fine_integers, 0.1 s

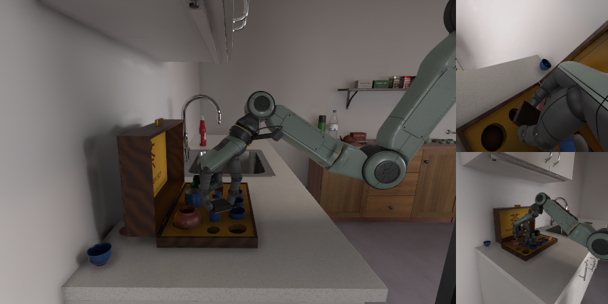R 665 36 96, 0 1 -100, 89 46 0, 22, tips 20 27 148, 20 83 150, 8 54 76, -13 51 68. Base. Camera 628 582 354, 3 -97 -23, -100 -3 0
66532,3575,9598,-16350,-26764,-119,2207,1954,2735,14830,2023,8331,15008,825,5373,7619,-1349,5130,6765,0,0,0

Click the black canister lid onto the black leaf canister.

68084,-1134,10387,-17527,-26062,-1,667,2149,4629,14419,2317,6467,14567,774,5353,7649,-1344,5049,6815,-1,0,0
